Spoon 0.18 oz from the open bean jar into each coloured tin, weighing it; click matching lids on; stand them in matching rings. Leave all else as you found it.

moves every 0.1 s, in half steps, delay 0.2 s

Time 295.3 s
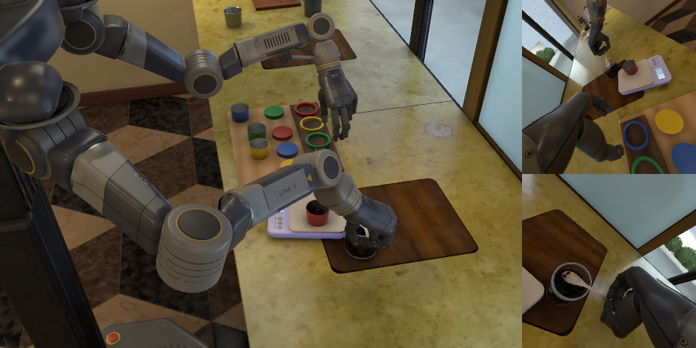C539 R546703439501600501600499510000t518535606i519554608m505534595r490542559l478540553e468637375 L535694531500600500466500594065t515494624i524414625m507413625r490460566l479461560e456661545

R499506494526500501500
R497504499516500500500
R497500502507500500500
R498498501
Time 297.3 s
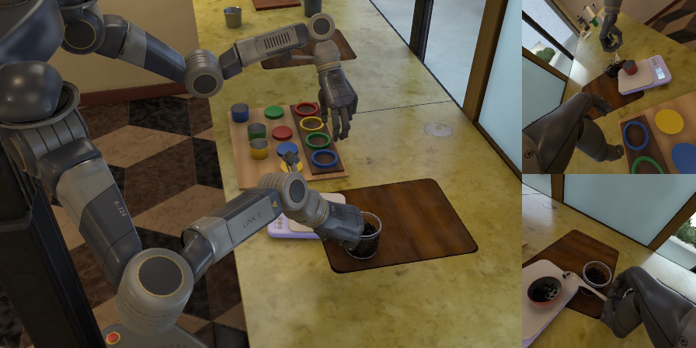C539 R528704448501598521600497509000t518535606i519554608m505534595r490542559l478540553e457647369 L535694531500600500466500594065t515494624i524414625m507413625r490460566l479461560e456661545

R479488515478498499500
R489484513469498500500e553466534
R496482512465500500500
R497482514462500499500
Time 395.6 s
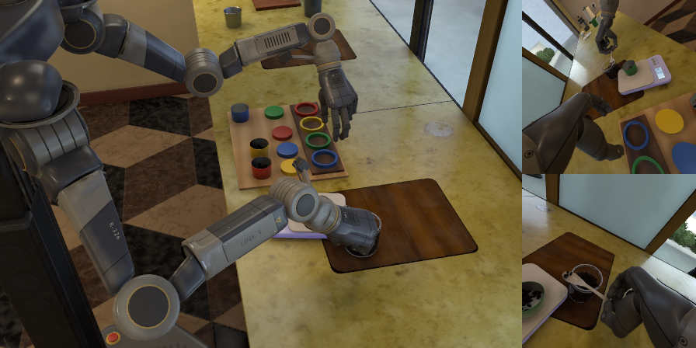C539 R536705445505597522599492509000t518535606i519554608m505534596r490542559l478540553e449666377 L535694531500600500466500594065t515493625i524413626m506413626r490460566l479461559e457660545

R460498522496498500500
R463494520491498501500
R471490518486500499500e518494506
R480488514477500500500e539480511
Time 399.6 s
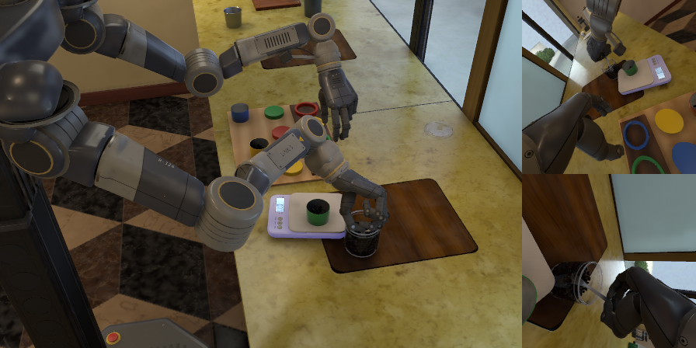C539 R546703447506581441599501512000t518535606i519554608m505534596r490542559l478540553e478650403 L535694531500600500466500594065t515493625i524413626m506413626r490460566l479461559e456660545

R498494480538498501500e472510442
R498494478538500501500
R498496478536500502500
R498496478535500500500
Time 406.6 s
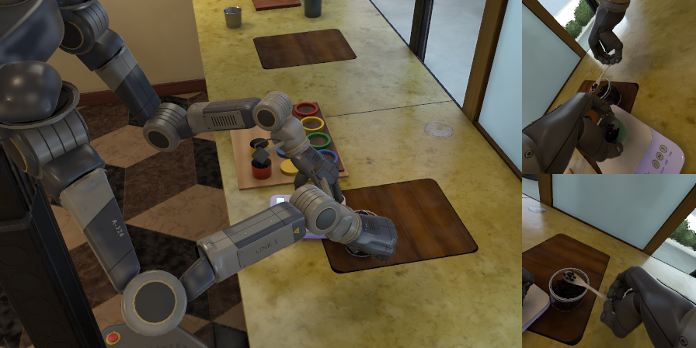C539 R546705439505597525599492510000t518535606i519554608m505534596r490542559l478540553e453664378 L521706477500600500414500551046t516490624i524429625m506429625r490460560l479460555e435684522

L459482595500504500500
L457492603498504501500
L456498606500504500500r499499498l500499498
L455500607501506502500
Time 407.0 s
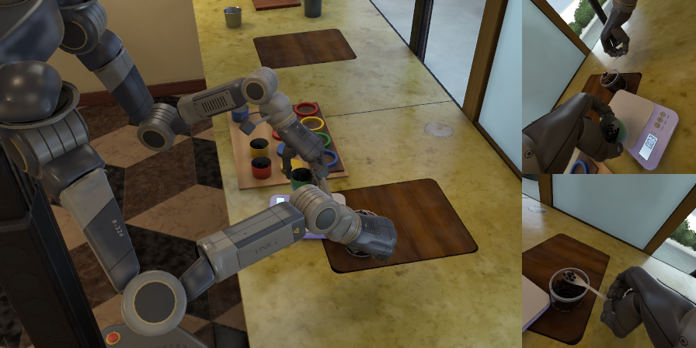C539 R546705439505597525599492510000t518535606i519554608m505534596r490542559l478540553e453664378 L512701499501600499415501553046t516490624i524429625m506429625r490459558l479460553e427688528

L455500607501506502500
L456500606500504500500
L456500606500504500500
L455500607501506502500
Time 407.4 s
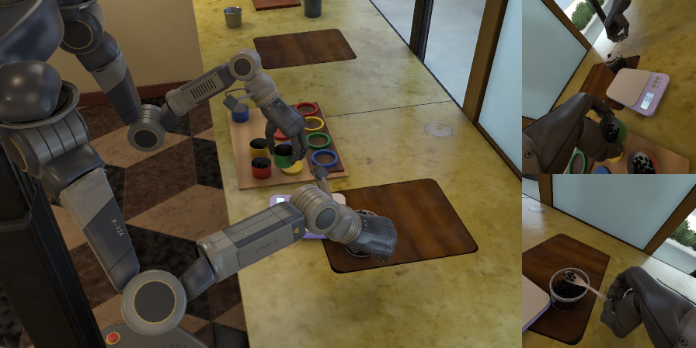C539 R546705439505597525599492510000t518535606i519554608m505534596r490542559l478540553e453664378 L504701520501600500417501556046t516490624i524429625m506429625r490458556l478459551e419690532

L455500607i500506499r500499500l500499500
L455500604500504500500
L457502598500506500500
L460510592
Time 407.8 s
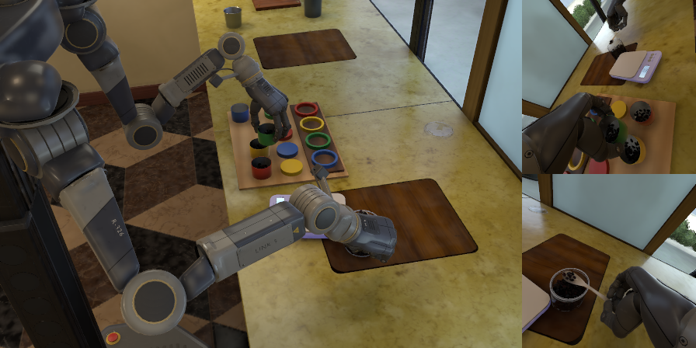C539 R546705439505597525599492510000t518535606i519554608m505534596r490542559l478540553e453664378 L493702546501600500419501559046t516490624i524430625m506429625r490458556l478458551e416691535

L468524575501502502500
L481538549
L488546526
L493548509
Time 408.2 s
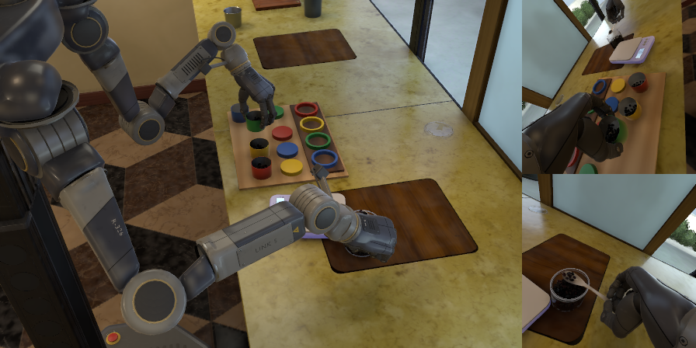C539 R546705439505597525599492510000t518535606i519554608m505534596r490542559l478540553e453664378 L487707560500600500420500561045t516490624i525430625m506429625r490457556l478458551e415691538

L497540502
L499524498
L499512498
hold
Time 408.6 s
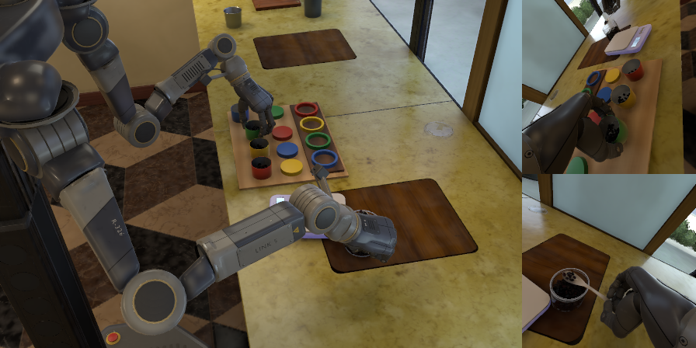C539 R546705439505597525599492510000t518535606i519554608m505534596r490542559l478540553e453664378 L487715561500600500420500561045t516490624i525430625m506429625r490457556l478458551e412692536

hold
hold
hold
hold
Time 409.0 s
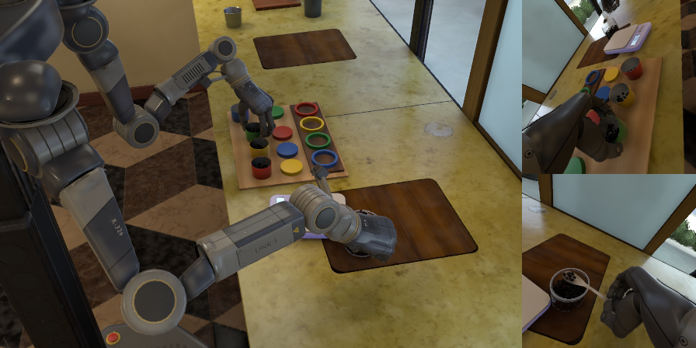C539 R546705439505597525599492510000t518535606i519554608m505534596r490542559l478540553e453664378 L487716561500600500420500561045t516490624i525430625m506429625r490457556l478458551e412692536

L497500499
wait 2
Lt500490499i499504499m500506498
Lt500497500i500501500m500502500
Lt500501500i500499500m500499500
Lt500502500i500498500m500498500
Lt500503500i500496500m500496500
Lt500504500i500496500m500496500
Lt500507500i500486500m500486500r500501502l501502502
Lt500503500m500488500r500502506l500501503
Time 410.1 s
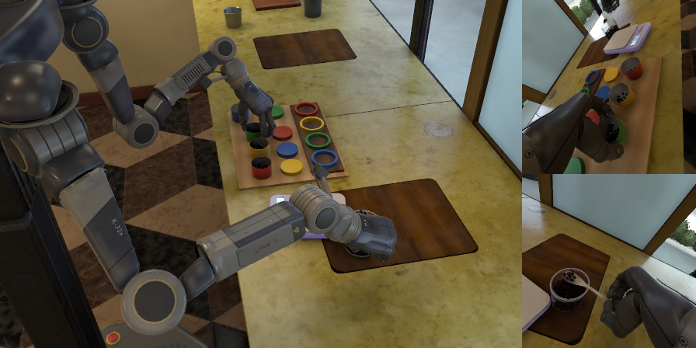C539 R546705439505597525599492510000t518535606i519554608m505534596r490542559l478540553e453664378 L487716561500600500420500561054t515494624i525425626m507425625r490457556l478458551e412692536

Lt500498500i499491500r500500505l500501504
Lr500501503l500501503
L498496501r500500502l501502504
L498494501r500500502
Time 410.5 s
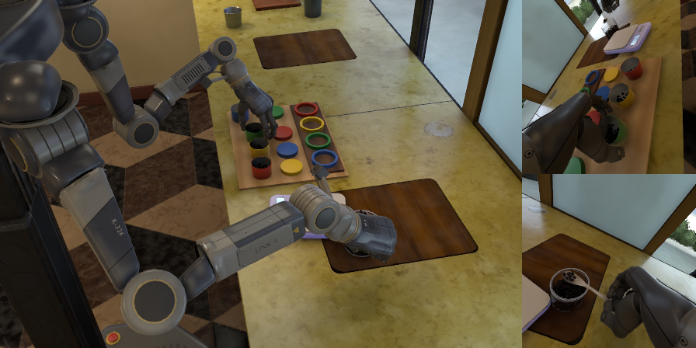C539 R546705439505597525599492510000t518535606i519554608m505534596r490542559l478540553e453664378 L487716561500600500420500561067t516495624i524413626m507413625r490459561l478460555e412692536

L497488499r500500502l501501503
L497474502r500500502
L495460508r500500502
L489454521500494500500r500500502
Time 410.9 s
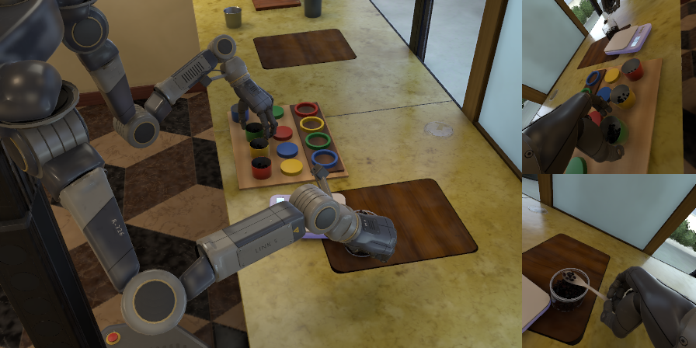C539 R546705439505597525599492510000t518535606i519554608m505534596r490542559l478540553e453664378 L487713561500600500420500561066t515494624i524413626m507413625r490459564l479461559e413691537

L482456536500486500500r500501501
L475470548500472500500
L471484557500458500500
L471494560500452500500
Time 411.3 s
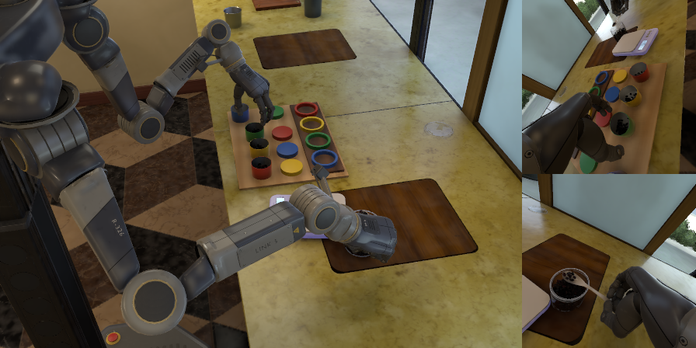C539 R546705439505597525599492510000t518535606i519554608m505534596r490542559l478540553e453664378 L483704568500600500414500551066t515494624i524413626m507413625r490460566l479461559e415691539

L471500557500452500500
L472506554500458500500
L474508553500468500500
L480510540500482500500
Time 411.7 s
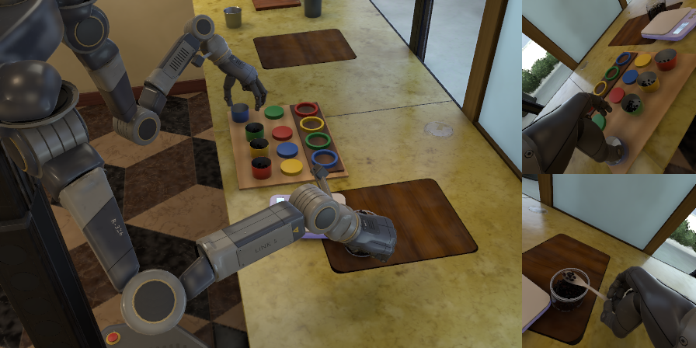C539 R546705439505597525599492510000t518535606i519554608m505534596r490542559l478540553e453664378 L477704581500600500402500518066t515494624i524413626m507413625r490460566l479461559e411692538

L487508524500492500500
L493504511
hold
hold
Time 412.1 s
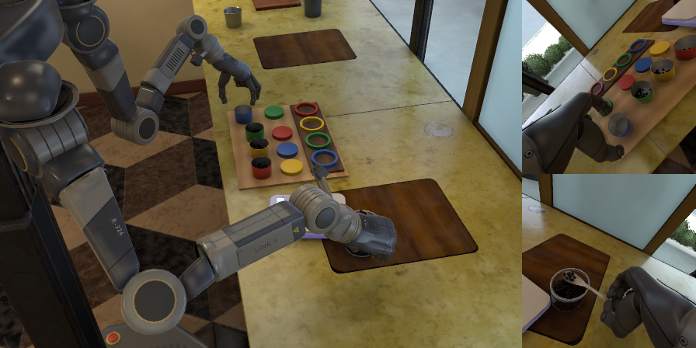C539 R546705439505597525599492510000t518535606i519554608m505534596r490542559l478540553e453664378 L474706587500600499400500509066t515494624i524413626m507413625r490460566l479461559e411692538

hold
L503500493500492500500
L512500488500484500500
L519500484502472499500
L519498481502462499500
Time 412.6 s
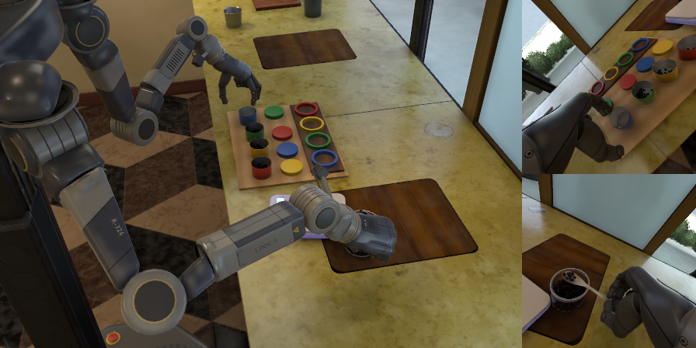C539 R546705439505597525599492510000t518535606i519554608m505534596r490542559l478540553e453664378 L476706586500600499400500503066t515494624i524413626m507413625r490460566l479461559e410692537

L517498482500468500500
L513500487500480500500
L506500494
hold
